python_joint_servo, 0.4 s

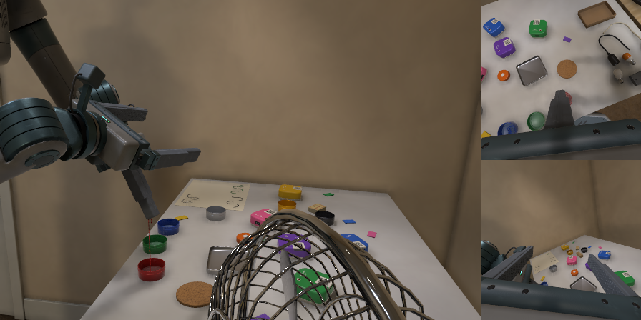R joints -22 16 16 138 -100 56 -25, 433 -185 336, 68 72 -15, 62 -67 -40, 128. L joints 25 10 -72 121 9 -97 43, 410 -94 150, 39 -26 -88, -57 -82 -1, 0. Torso joints 874. Base. Camera 380 -888 478, 26 93 -26, 97 -26 4
right.servo_j([-0.391, 0.277, 0.277, 2.405, -1.747, 0.984, -0.435])
right.gripper.move(0.128)
left.servo_j([0.439, 0.182, -1.259, 2.111, 0.153, -1.687, 0.754])
left.gripper.move(0.000)
torso.move(0.874)
base.move(0.000, 0.000, 0.000)

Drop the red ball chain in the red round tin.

right.servo_j([-0.391, 0.277, 0.277, 2.404, -1.747, 0.984, -0.437])
left.servo_j([0.386, 0.221, -1.308, 1.955, 0.093, -1.478, 0.763])
